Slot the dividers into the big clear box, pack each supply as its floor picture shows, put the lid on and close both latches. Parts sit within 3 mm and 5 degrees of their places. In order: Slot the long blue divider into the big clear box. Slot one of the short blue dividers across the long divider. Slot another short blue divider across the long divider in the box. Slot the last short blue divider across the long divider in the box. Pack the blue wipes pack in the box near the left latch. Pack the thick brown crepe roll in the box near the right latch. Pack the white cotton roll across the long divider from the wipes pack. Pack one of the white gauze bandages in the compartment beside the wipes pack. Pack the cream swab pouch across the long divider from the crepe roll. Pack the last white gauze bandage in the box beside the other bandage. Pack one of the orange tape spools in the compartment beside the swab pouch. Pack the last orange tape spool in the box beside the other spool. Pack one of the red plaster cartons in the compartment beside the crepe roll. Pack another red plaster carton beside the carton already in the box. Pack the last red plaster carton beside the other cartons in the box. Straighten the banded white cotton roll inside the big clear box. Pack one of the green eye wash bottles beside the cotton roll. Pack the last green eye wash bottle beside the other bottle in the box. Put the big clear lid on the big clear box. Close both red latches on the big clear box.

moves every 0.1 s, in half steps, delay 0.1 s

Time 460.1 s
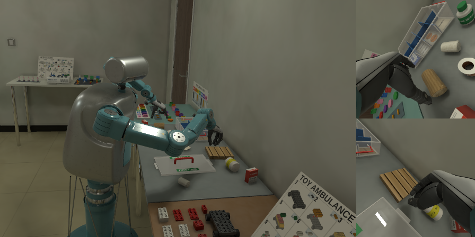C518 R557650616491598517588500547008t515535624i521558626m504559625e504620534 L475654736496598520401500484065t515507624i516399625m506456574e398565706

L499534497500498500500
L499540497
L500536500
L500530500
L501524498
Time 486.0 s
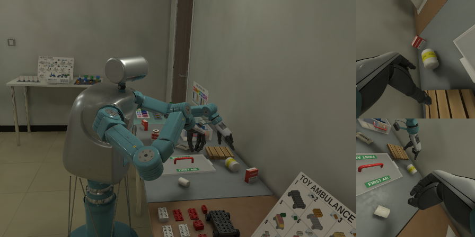C518 R526630546500600500582500557008t515535624i521558626m504559625e481614472 L579653610531594516447503585062t515507624i515404627m506457574e500625669

L519504418509532492500
L516502434508526496500
L513500454505518497500
L505500479
R500500500 L502500494
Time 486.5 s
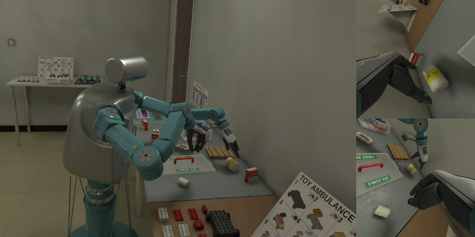C518 R526630546500600500582500557008t515535624i521558626m504559625e481614472 L583654595538591515465499594062t515507624i515404627m506457574e504621655

hold
hold
L499520502498502499500e498504506
L501538504e496512507
L501544504
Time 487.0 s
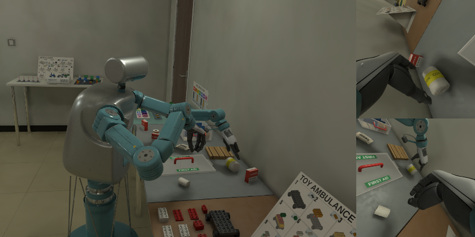C518 R526630546500600500582500557008t515535624i521558626m504559625e481614472 L583657596538591514466500594062t515507624i515404627m506457574e503622656

L501540503
L500532500
L500524500
L500514500
hold
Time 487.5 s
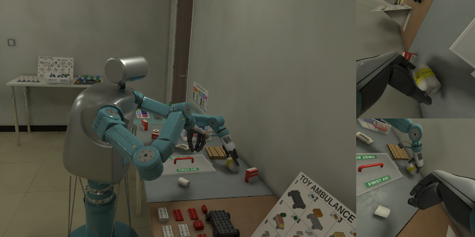C518 R526630546500600500582500557008t515535624i521558626m504559625e481614472 L583665596538591514466500594062t515507624i515404627m506457574e502625656

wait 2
Lt500498500
Lt500493500i500501499
Lt500489500i500506499
Lt500489500
Lt500497500
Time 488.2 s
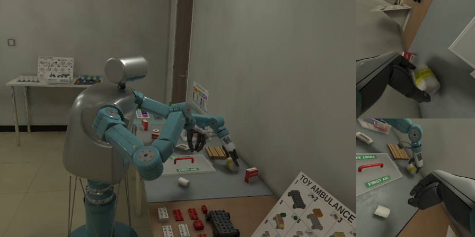C518 R526630546500600500582500557008t515535624i521558626m504559625e481614472 L583665596538591514466500594051t515499625i515409627m506457574e502626656

Lt500497500i500499499
Lt500497500i500503500
Li500504500
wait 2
Lt500496500i500503500m500500497
hold
L500498500i500503500m500500497
